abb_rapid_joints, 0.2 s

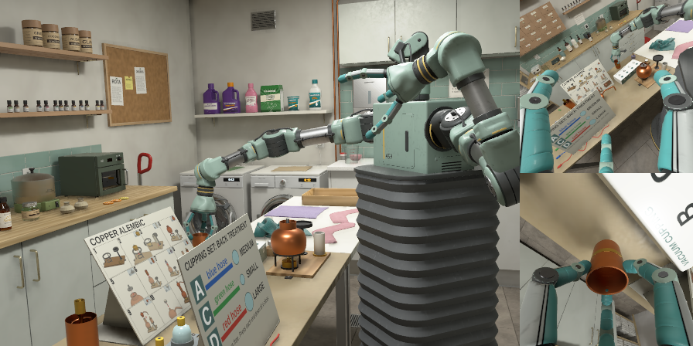R joints 80 45 -101 52 115 -73 -40, 628 -449 121, 17 2 -98, 38 92 8, 52, tips 0 -33 146, 29 18 146, -29 18 146. L joints 54 60 10 121 -95 108 -117, 374 262 570, 40 -82 -40, -86 -48 14, 142, tips 0 82 147, 71 -41 147, -71 -41 147. Torso joints 485. Base. Camera 1023 1321 569, -33 -93 -13, -94 34 -4
T_ROB_R: MoveAbsJ [80.5,45.0,-100.6,51.9,115.5,-72.9,-40.0], vmax, fine, tool0;
T_ROB_R: g_MoveTo 51.7;
T_ROB_R: Set_thumb [0.0,-33.0,145.5];
T_ROB_R: Set_index [29.4,17.9,145.8];
T_ROB_R: Set_middle [-29.3,17.7,145.8];
T_ROB_L: MoveAbsJ [53.5,60.3,9.7,120.7,-94.7,107.8,-117.1], vmax, fine, tool0;
T_ROB_L: g_MoveTo 142.1;
T_ROB_L: Set_thumb [0.0,82.0,146.6];
T_ROB_L: Set_index [71.1,-41.1,146.5];
T_ROB_L: Set_middle [-71.1,-41.0,146.5];
Set_torso [485.3];
Set_base [0.0,0.0,0.0];

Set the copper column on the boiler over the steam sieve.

T_ROB_R: MoveAbsJ [87.5,51.0,-101.3,65.2,116.7,-79.3,-39.0], vmax, fine, tool0;
T_ROB_R: g_MoveTo 37.2;
T_ROB_R: Set_thumb [0.0,-2.2,130.8];
T_ROB_R: Set_index [-8.8,-4.7,121.8];
T_ROB_R: Set_middle [8.3,-5.0,122.6];
T_ROB_L: MoveAbsJ [53.3,60.3,9.9,120.8,-94.6,107.7,-117.1], vmax, fine, tool0;
Set_base [0.1,0.0,0.0];
